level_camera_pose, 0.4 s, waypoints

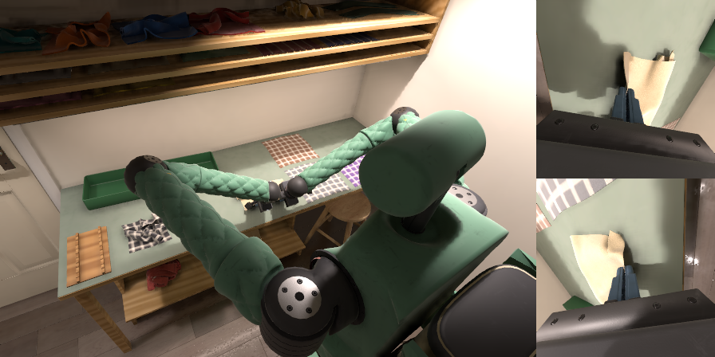R 109 1011 961, -23 85 47, 34 53 -78, 2. L -8 1011 926, -24 85 47, -34 -53 77, 2. Base. Camera 1045, 3 68 74, 100 -4 0
R527753490477585547534553422002 L498753482476585547466447577002 B500500500

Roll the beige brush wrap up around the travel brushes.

R527756491485594531538535414006 L498756481484594531462465585006
